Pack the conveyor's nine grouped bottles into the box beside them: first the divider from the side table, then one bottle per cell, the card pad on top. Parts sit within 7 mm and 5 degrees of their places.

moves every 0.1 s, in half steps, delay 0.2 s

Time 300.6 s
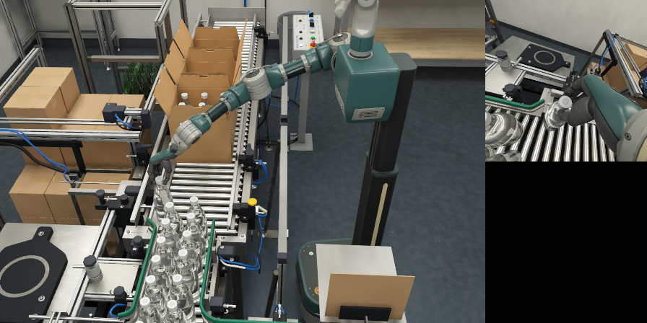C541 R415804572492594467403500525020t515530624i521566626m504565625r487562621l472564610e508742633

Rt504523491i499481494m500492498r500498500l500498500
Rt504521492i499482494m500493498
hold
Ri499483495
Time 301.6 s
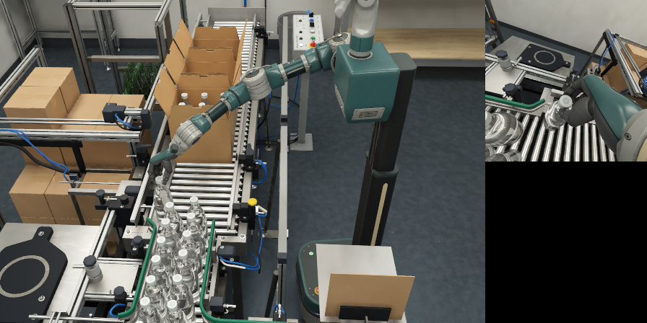C541 R415804572492594467403500524017t514533623i521566626m504564624r487560621l472563610e508742633

R506484499
R504472498500498500500t505523491i499482493
R504454498500498500500t506527489i499480492m501493497
R503434500500496500500t506530487i499478492m501492497
R503416503500494500500t506532485i499477491e488462518
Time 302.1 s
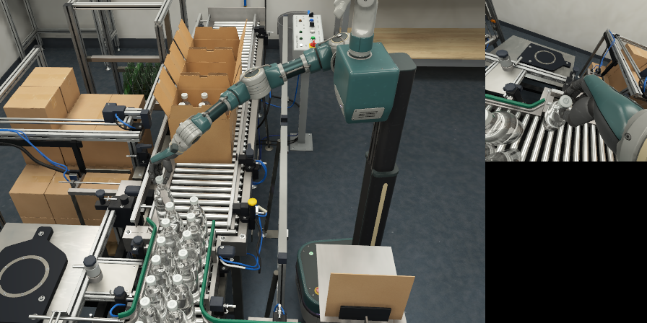C541 R416804572492594467403500524017t514532623i521566626m504564624r487560621l472563610e508741635

R503402500498494499500e486452517
R503392500498492499500t506531486m500491496e486448514
R503386500498492499500e488448511
R502378501500492500500t505529487i500478492e491444508
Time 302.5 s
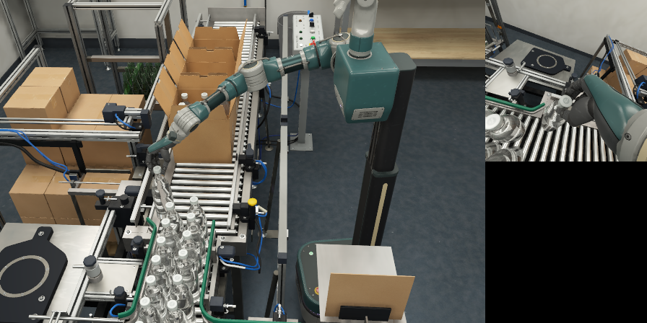C541 R416789572494594467402501520017t515533623i520566626m504564624r487560621l472563610e505734639

R503376503500492500500e492444504
R503374503498490499500t505528487m501493497e494446498
R505378507500490497500e498440499
R507378511500490497500
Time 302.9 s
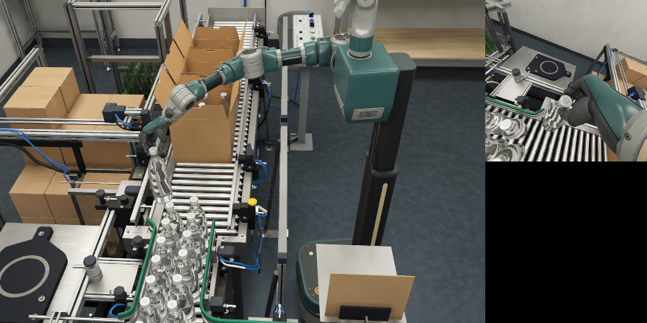C541 R416766572496594466401501515017t514533623i520566626m503563624r487560621l472563610e503723643

R509382520500490500500t505527488i500479492
R513386529498488499500
R520396542498486499500
R522404555500486497500
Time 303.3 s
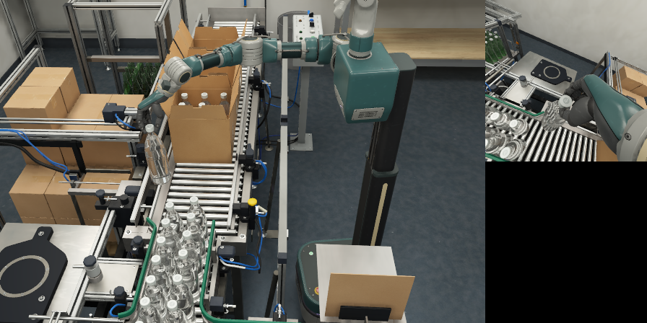C541 R416743574500594466400502507017t514533623i521566626m504563624r487560621l472563610e503712645

R528418567500486497500
R532428578500484497500e512478561
R537446587498484499500t507526489m501492497e515488577
R539456594498484499500e518496579
